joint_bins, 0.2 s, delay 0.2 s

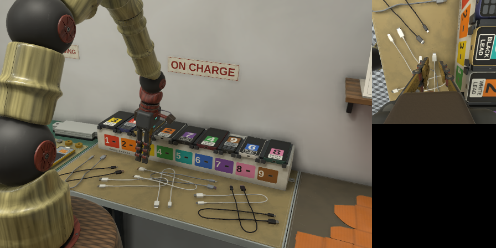R joints 6 27 30 89 12 35 -100, 616 -28 69, 1 12 -99, 99 -11 0, 28. Torso joints 268. Base. Camera -448 -409 682, 89 20 -40, 23 -97 3

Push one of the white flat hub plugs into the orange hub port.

127 134 130 125 122 122 137 54 128 128 128 128
